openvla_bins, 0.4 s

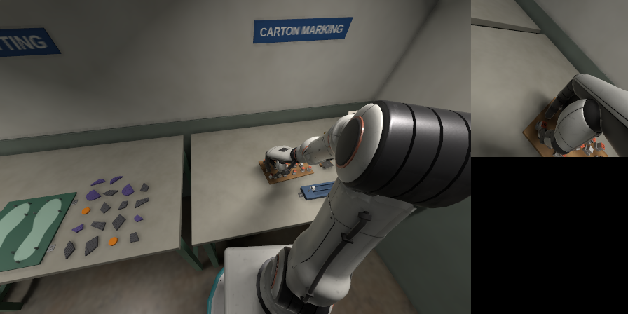R 187 77 842, -1 67 74, -56 -62 55, 12, tips 22 42 176, 22 89 178, 9 62 105, -14 57 94, -31 55 85. Base. Camera 729, 0 -67 -74

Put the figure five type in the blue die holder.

128 132 132 128 128 128 15 128 128 128 128 126 128 128 128 127 128 128 129 128 128 127 128 128 128
